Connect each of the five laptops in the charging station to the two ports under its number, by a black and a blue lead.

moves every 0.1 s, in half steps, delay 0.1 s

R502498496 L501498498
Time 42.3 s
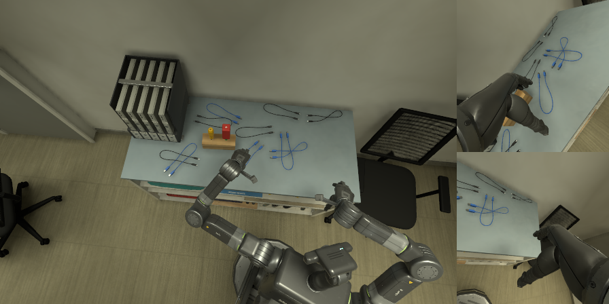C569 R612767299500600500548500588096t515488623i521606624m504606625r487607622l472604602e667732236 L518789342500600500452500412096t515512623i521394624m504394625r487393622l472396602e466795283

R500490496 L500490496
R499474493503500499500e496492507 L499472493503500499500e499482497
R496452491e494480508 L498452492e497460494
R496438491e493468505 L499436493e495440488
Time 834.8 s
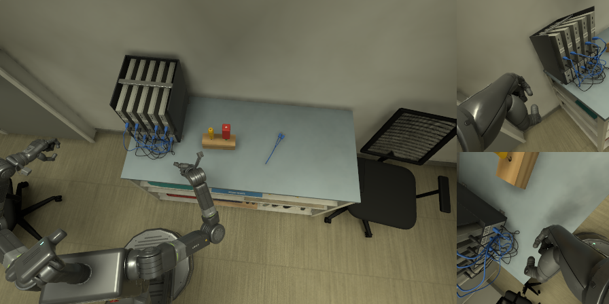C569 R440807350413531539541589521012t517528606i518565608m507543574r490540566l479540559e488818265 L308770353529593521473529408012t517472606i517434608m507456574r490460566l479461559e251776267

B501438497
B501433496
B500430496
B501429496
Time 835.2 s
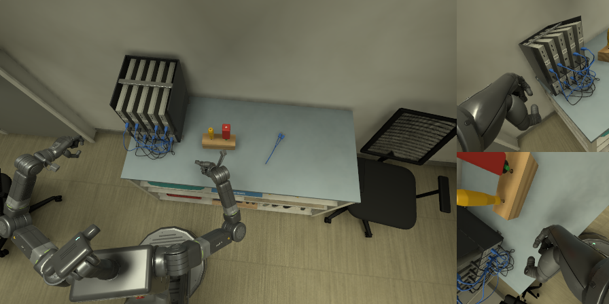C569 R469808353414531540541589520012t517528606i518565608m507543574r490540566l479540559e515818267 L337770357529594521472529408012t517472606i517434608m507456574r490460566l479461559e279776272

B501427496
B501427496
B501426496
B501429496
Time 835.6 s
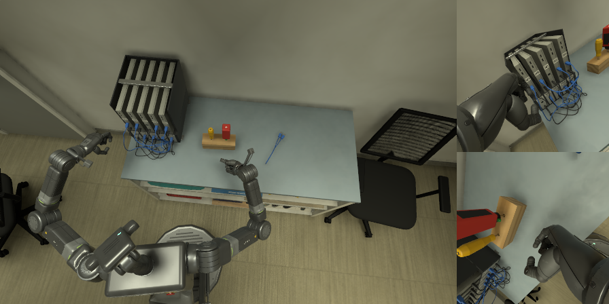C569 R505808355414530541541589520012t517528606i518565608m507543574r490540566l479540559e546818269 L373770362529594520471529409012t517472606i517434608m507456574r490460566l479461559e310776276

B501429496
B501433497
B501436497
B501439497
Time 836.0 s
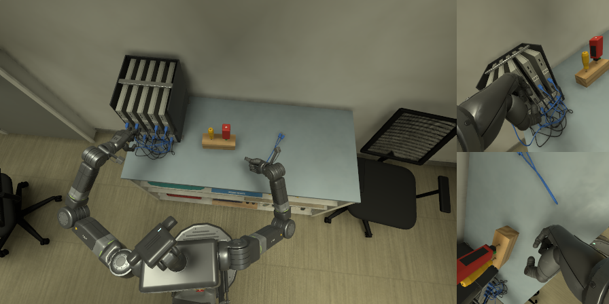C569 R531808357414530542541589519012t517528606i518565608m507543574r490540566l479540559e575818271 L399770365529594520470529409012t517472606i517434608m507456574r490460566l479461559e339776280

B501444496
B501450497
B500455497
B500462498
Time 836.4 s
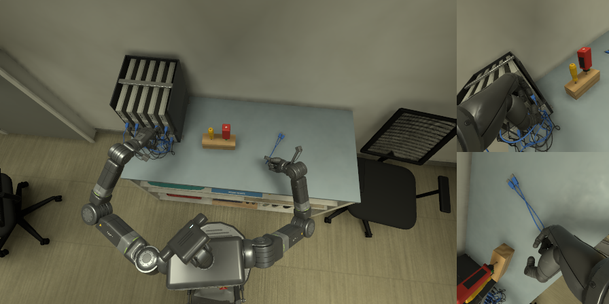C569 R554808359415530543541589519012t517528606i518565608m507543574r490540566l479540559e597818272 L422770367529594520469529409012t517472606i517434608m507456574r490460566l479461559e361776283

B500468498
B501475499
B501482499
B500490500
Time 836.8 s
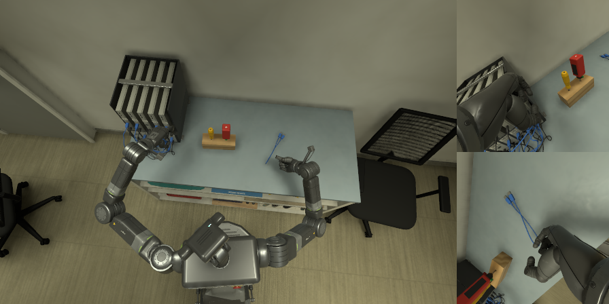C569 R566808359415530543541589519012t517528606i518565608m507543574r490540566l479540559e608818273 L434770369529594520469529409012t517472606i517434608m507456574r490460566l479461559e372776285

hold
hold
hold
hold
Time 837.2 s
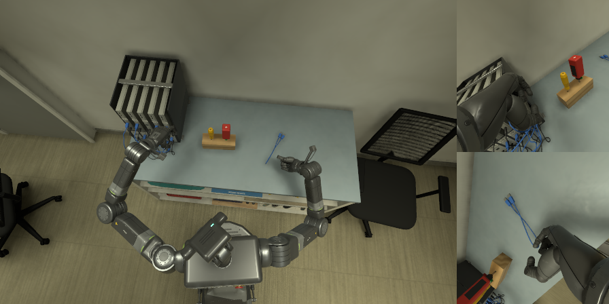C569 R565807359415531543541589519012t517528606i518565608m507543574r490540566l479540559e609818272 L434770368529593520469529409012t517472606i517434608m507456574r490460566l479461559e373776285

hold
hold
hold
hold
Rt502501500i500502501
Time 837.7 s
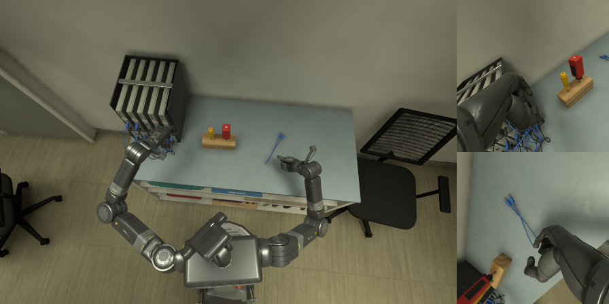C569 R566808359415530543541589519012t517528606i518565608m507543574r490540566l479540559e609818272 L434770368529594520469529409012t517472606i517434608m507456574r490460566l479461559e373776285

Rt520511503i499515508m499500511r500499503l500499501
Rt540529497i500540510m498521540r499505528l500499510
Rt545546485i503562497m497570548r495541553l494514536
Rt528556471i507558485m499603519r492587540l484554541
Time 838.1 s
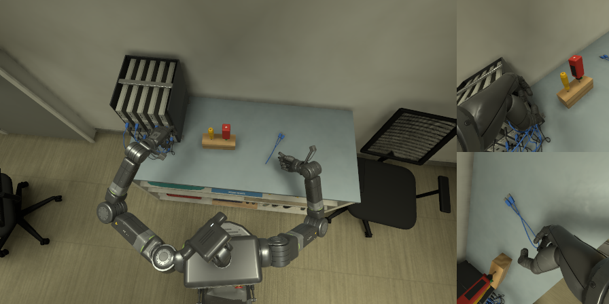C569 R566808359415530543541589519024t563561601i518617615m504584625r487557610l478543584e609818272 L434770368529594520469529409012t517472606i517434608m507456574r490460566l479461559e373776285

Rt500552468i508534484m500585491r492598504l480579517
Rt490533478i507511492r498563484l485568491
Rt492514489i503501499m500510492l495530487
Rt496498502i496484513m500487509r501498501l500508493
